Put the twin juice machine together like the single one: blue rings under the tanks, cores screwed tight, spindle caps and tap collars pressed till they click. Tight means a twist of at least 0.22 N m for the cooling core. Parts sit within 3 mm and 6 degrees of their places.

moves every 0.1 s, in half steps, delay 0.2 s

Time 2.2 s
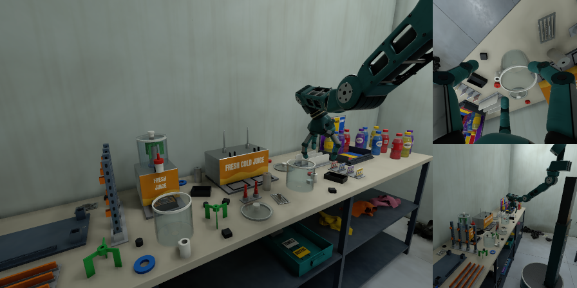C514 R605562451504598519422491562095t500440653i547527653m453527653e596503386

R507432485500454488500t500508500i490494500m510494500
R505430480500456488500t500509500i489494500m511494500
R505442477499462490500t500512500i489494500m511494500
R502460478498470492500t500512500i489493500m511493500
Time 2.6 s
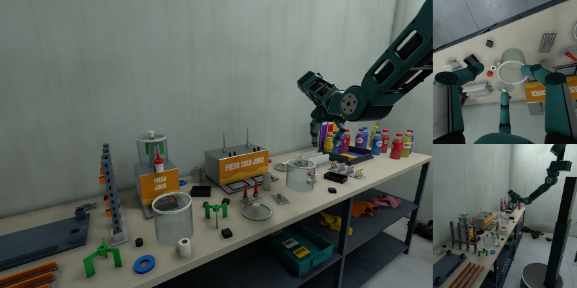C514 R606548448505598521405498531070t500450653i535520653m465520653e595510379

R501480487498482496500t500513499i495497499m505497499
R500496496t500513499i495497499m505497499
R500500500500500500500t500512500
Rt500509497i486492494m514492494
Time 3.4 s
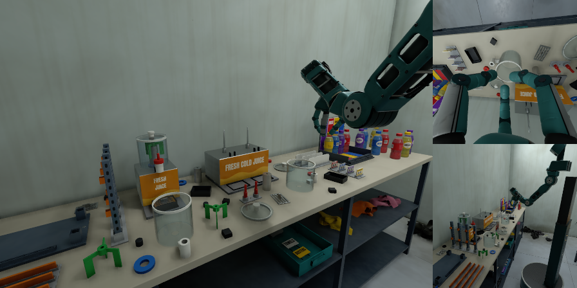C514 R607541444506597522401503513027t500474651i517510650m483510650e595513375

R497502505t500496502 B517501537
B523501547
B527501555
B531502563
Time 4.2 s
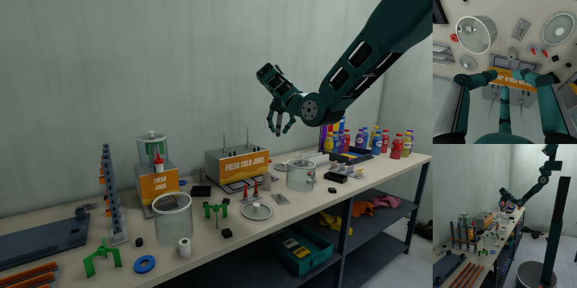C514 R561541458499597522401503484031t500476652i521512653m479512653e571513387

B536503573
B534502568
B531502564
B528502558
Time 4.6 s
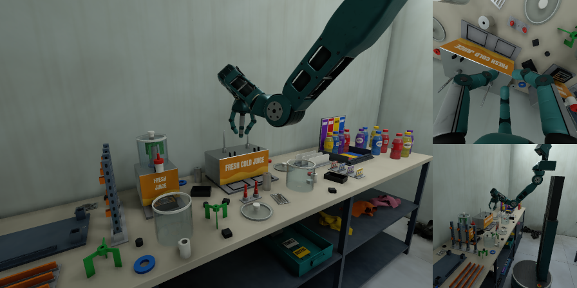C514 R522541459495597522408503462031t500476652i521512653m479512653e548513393

B524502549
B519501537
R504498499 B513501526
R506498500 B507501515
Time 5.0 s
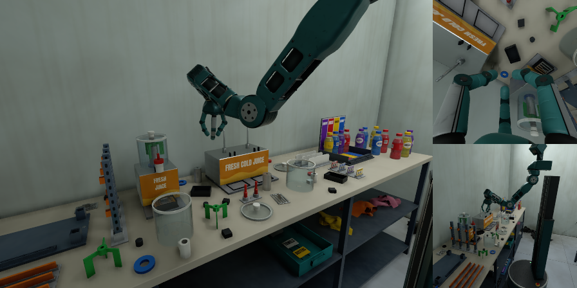C514 R493541454491597520415503447031t500476652i521512653m479512653e530513393

hold
R506498500
hold
hold
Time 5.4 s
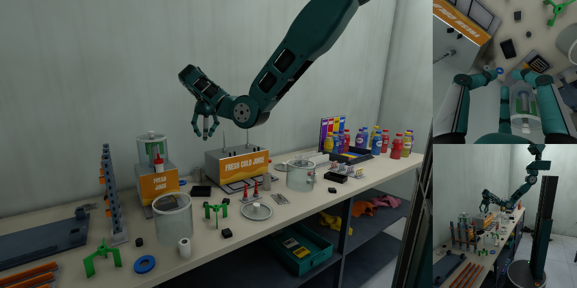C514 R488541453490597520417503444031t500476652i521512653m479512653e525513393

hold
hold
hold
hold
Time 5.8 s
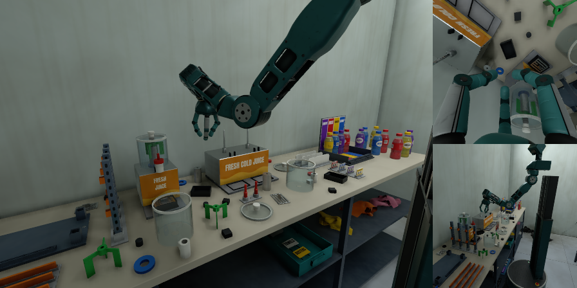C514 R488541453490597520417503444031t500476652i521512653m479512653e525513393

B500500500
R500504500
R500514500e500514500
R500528500e500528500
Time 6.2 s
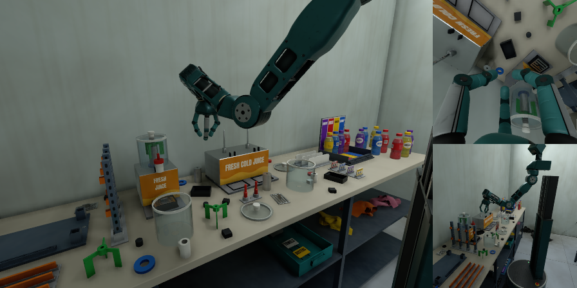C514 R488541453490597520417503444031t500476652i521512653m479512653e525513393

R500538500e500538500
R500544500e500542500
R500550500e502544499
R500546500e502542499
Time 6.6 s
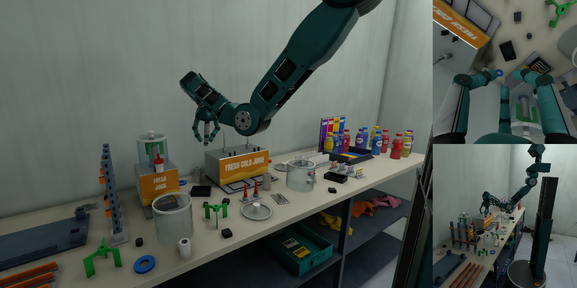C514 R488548453490597520417503444031t500476652i521512653m479512653e525518393

R500540500e500540500
R500538500e500540500
R500540500e500540500
R500540500e500540500
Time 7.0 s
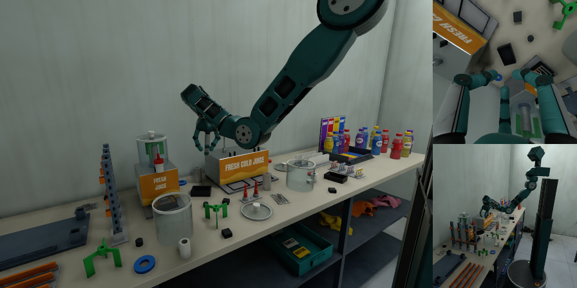C514 R488558453490597520417503444031t500476652i521512653m479512653e526528392

R500538500e500540500
R500538500e500540500
R500540500e500540500
R500540500e500540500
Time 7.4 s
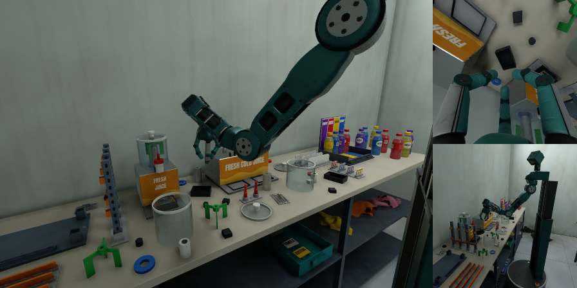C514 R488567453490597520417503444031t500476652i521512653m479512653e525537392

R500540500e500540500
R500540500e500540500
R500540500e500540500
R500538500e500540500
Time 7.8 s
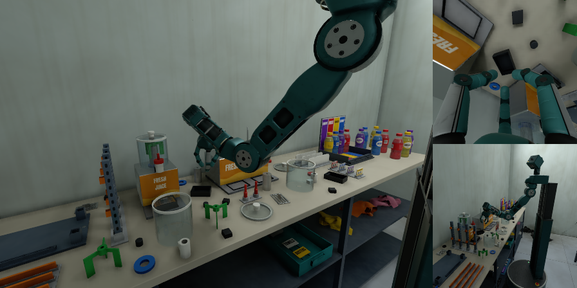C514 R488576453490597520417503444031t500476652i521512653m479512653e525546392

R500534500e498538501
R500526500e497536503
R500516500e497524503
hold
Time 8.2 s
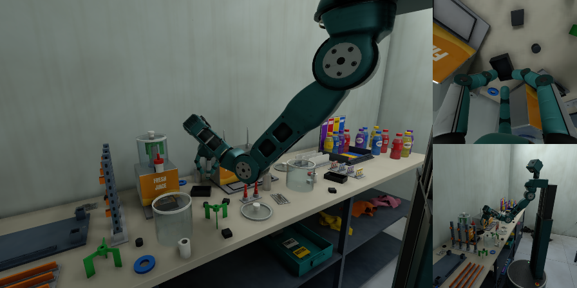C514 R488584453490597520417503444031t500476652i521512653m479512653e525554393

hold
hold
hold
hold
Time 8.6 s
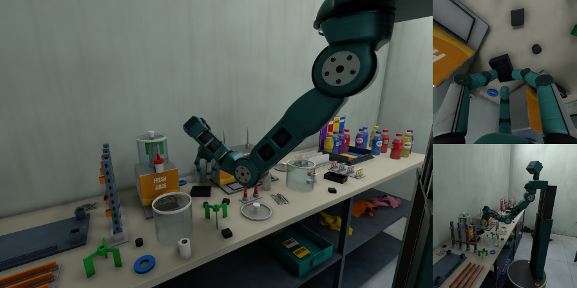C514 R488585453490597520417503444031t500476652i521512653m479512653e525557393

R489508505495504497500
R477516513491508497500
R471524515486510496500
R472532512484514494500
R475532507484514494500
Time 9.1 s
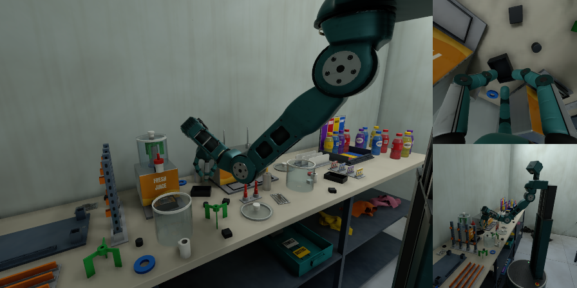C514 R486587454492598517416502446031t500476652i521512653m479512653e522554395

R478530504486512496500
R484530503489510497500
R489528503493508498500
R492516502
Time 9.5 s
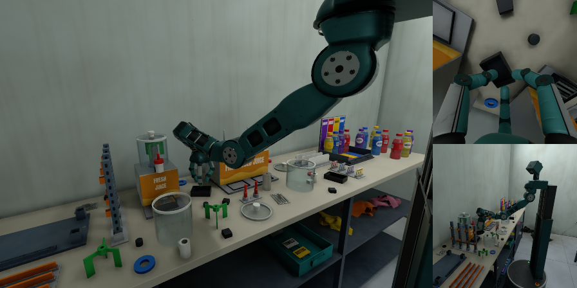C514 R480594456497600506411500455031t500476652i521512653m479512653e516544402

R498506501498500501500
R500500500
hold
R500502500
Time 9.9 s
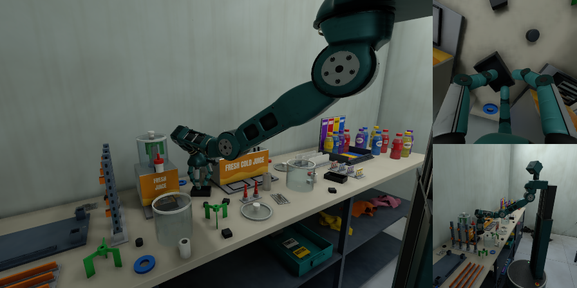C514 R479598456498600502409499458031t500476652i521512653m479512653e513540404

R502514499
R502524499
R502528499
R500530500
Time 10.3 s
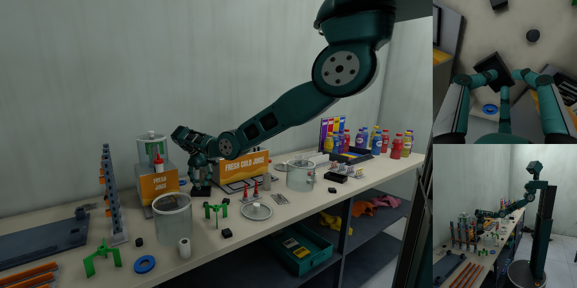C514 R479599456498600502410499457031t500476652i521512653m479512653e513540404

R500530500
R500528500
R500516500
hold
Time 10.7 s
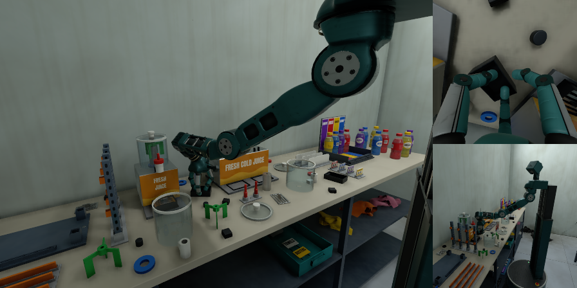C514 R479605456498600502409499457031t500476652i521512653m479512653e513539404

R500500500
Rt500502500i497498500m503498500
Rt500504500i495497500m505497500
hold
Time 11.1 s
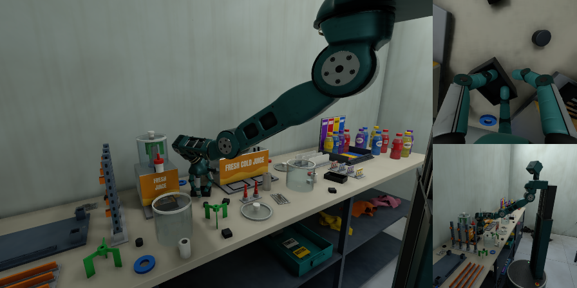C514 R479607456498600502409499457031t500476652i521512653m479512653e513539405

Rt500504501i495497500m505497500
Rt500504501i495497500m505497500
Rt500505500i495497500m505497500
Rt500506500i495497500m505497500
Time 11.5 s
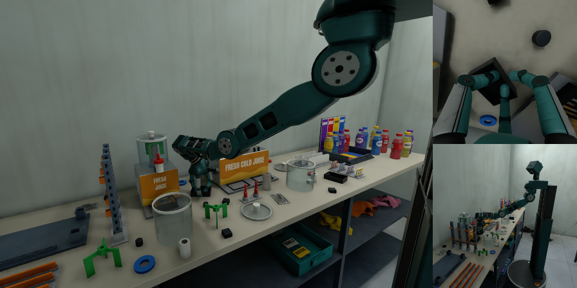C514 R479607456498600502410499457020t500481653i515509653m485509653e513539405

Rt500506500i495497500m505497500
Rt500505500i495497500m505497500
Rt500506499i499499499m501499499
Rt500506499
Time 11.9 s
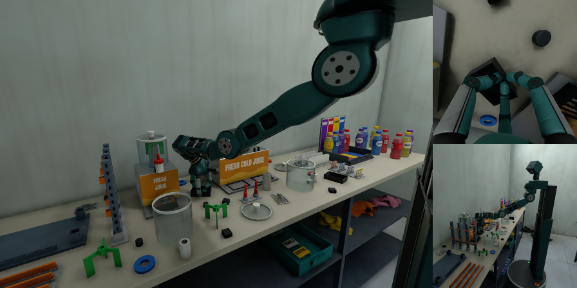C514 R479607456498600502410499457007t500487653i510506653m490506653e513539405

Rt500506500
Rt500502498i494496497m505497498
Rt500507496i486492493m512493494
Rt500512492i479488487m518490489
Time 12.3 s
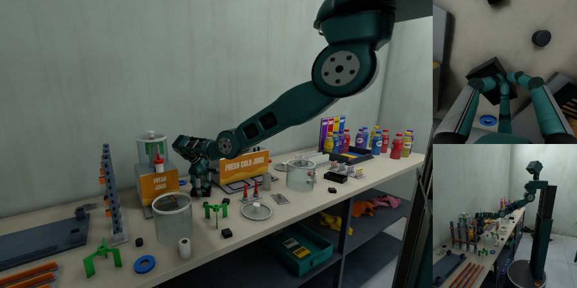C514 R479607456498600502410499457004t500492653i511506653m491505652e513539405

Rt500514492i479488486m518490488
Ri479488486
hold
hold
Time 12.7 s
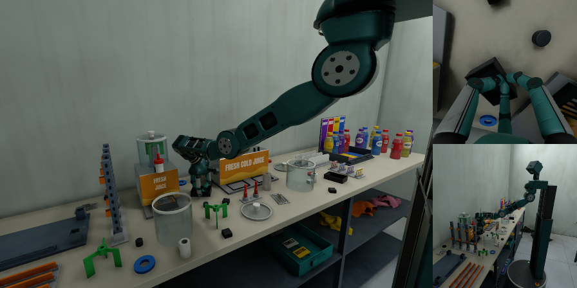C514 R479607456498600502410499457000t500493652i509505653m494504651e513539405

R506480500498496501500i480488487
R515464500495490504500
R524470497487482506500
R531484491483474507500
R525488486486470508500
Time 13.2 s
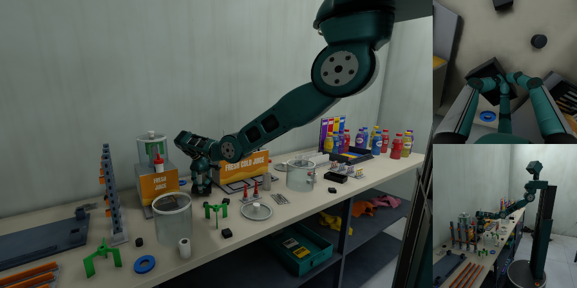C514 R481603456496600499412496453000t500493652i509505653m494504651e515542404

R515488481488470508500
R506486477490468507500
R501482477493466504500
R504480480497466503500
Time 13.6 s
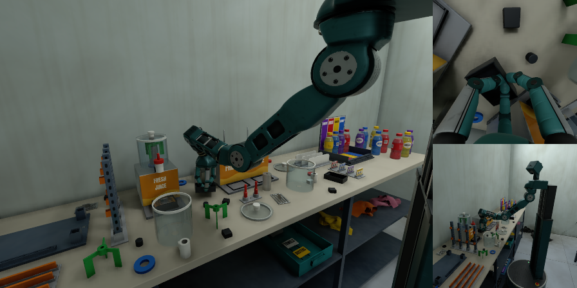C514 R485600452492599487425485435000t500493652i509505653m494504651e522549402

R512482484498468501500
R541488498505474494500
R571496514509482489500
R586502529509492489500i480487487m517492489
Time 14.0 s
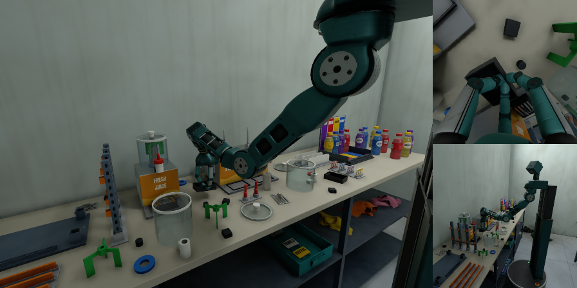C514 R488596448495598483444483419000t500493652i509505653m494504651e525554399

R589504538510498491500t501512493i480487487m517492489
R588502545511502495500t501512492i480487486m517492488
R587502547510502499500t501513492i480487486m517492488
R584504552509502503500t501512492i480487486m517492488
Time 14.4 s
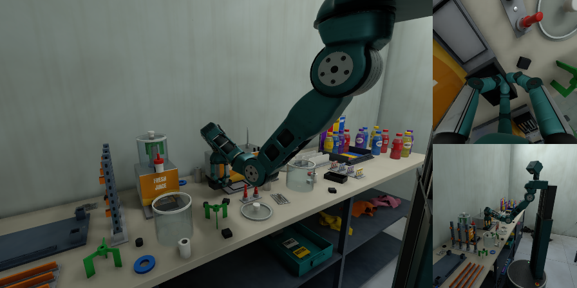C514 R507596455503599490448493415000t500493652i509505653m494504651e533560397

R577506554511500507500t501512493i481487486m517492489
R556512542508500506500t501512493i481487486m517492489
R533520526506500505500t501512493i481487486m517492489
R514516512t501512493i481487486m517492489
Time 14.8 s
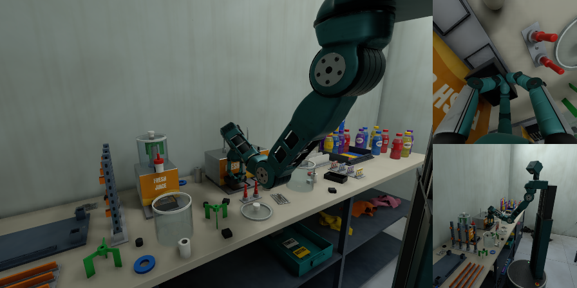C514 R524597467499600498447498415000t500493651i509505653m494504651e543563399

Rt501512493i481487486m517492489
Rt501512493i481487486m517492489
Rt501512493i481487486m517492489
R500500500t501512493i481487486m517493489
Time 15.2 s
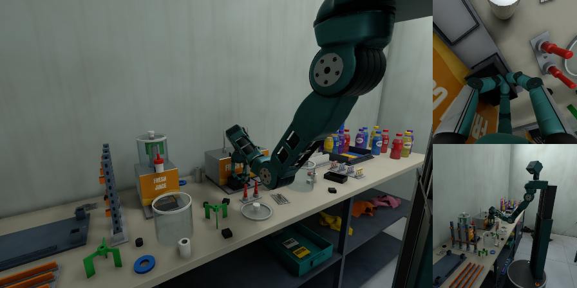C514 R527600469498600499447498415000t500493651i509505653m494504651e546564399

R499506498498500501500t501512493i481486486m517493489
R499512498t501512493i481486486m517493489
R500516500t501512493i481486486m517493489
R500518500t501512493i481486486m517493489
R500514500499500498500t501512493i481486486m517493489
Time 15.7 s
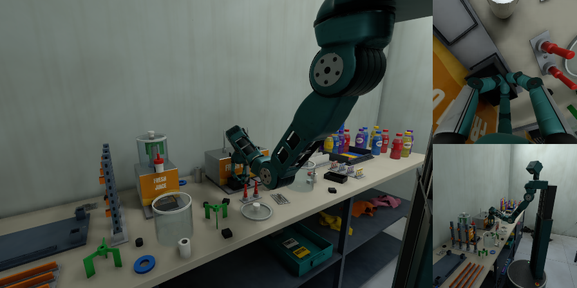C514 R527601469498600498447497415000t500493651i509505653m494504651e547564399

R500510500t501512493i481486486m517493489
Rt501512493i481486486m517493489
R500502500t501512493i481486486m517493489
Rt501512493i481486486m517493489
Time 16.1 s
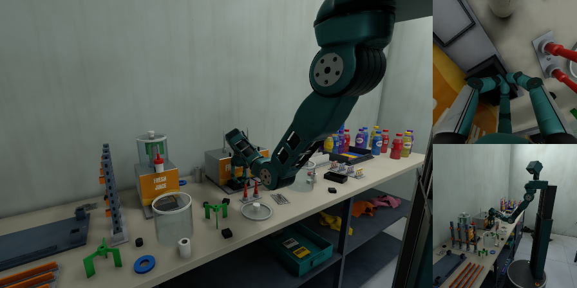C514 R527604469499600498447498415000t500493651i509505652m494504651e547564398

Rt501512493i481486486m517493489
Rt501509495i485489490m513495492
Rt500503498i495496497m505498497
Rt500499500i501500500m499500500
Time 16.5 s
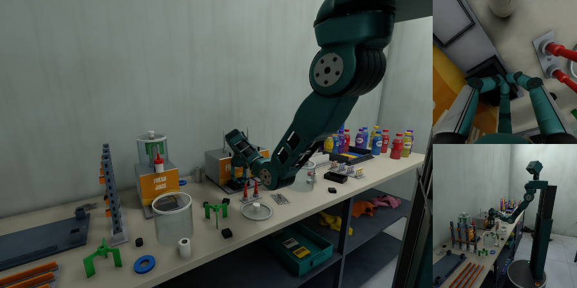C514 R527605469499600498447497415000t500493651i509505653m494503651e547564398

Rt500499500
Rt500498500i501501500m498501500
Rt500498500m498501500
Rt500494500i504502499m494503500
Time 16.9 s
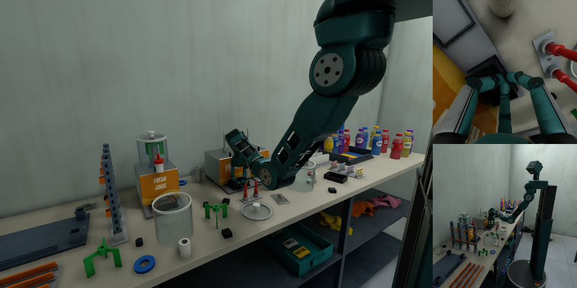C514 R527605469499600498447498415003t500491652i511506653m493504652e547564398

Rt500489500i508504499m490506500
Ri506503500m490506501
Rt500495501m494503501
Rm498501501
